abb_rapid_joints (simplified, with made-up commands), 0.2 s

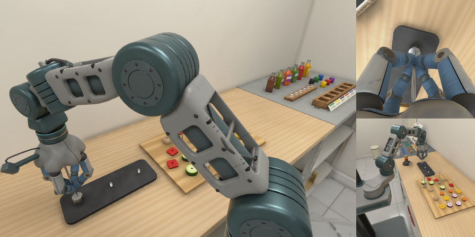R joints -40 10 35 79 0 66 63, 586 336 82, 0 0 -100, 84 -54 0, 0, tips 0 -12 155, 8 0 153, 0 5 151, -8 0 153. Torso joints 581. Base. Camera 114 343 516, 67 -53 -52, -62 -78 -1
MoveAbsJ [-39.8,9.9,35.3,78.5,-0.2,65.8,62.8], v10, fine, tool0;
g_MoveTo 0.0;
Set_thumb [0.0,-12.4,154.7];
Set_index [7.9,0.0,152.5];
Set_middle [0.0,5.5,151.4];
Set_ring [-8.5,0.0,153.0];
Set_torso [581.2];
Set_base [0.0,0.0,0.0];

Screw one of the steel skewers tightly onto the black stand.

MoveAbsJ [-43.3,14.0,35.6,78.2,0.0,66.1,89.9], v100, fine, tool0;
Set_thumb [0.0,4.9,144.2];
Set_index [-14.5,0.0,135.8];
Set_middle [0.0,-14.3,136.3];
Set_ring [14.5,0.0,136.2];
Set_base [0.1,0.0,0.0];
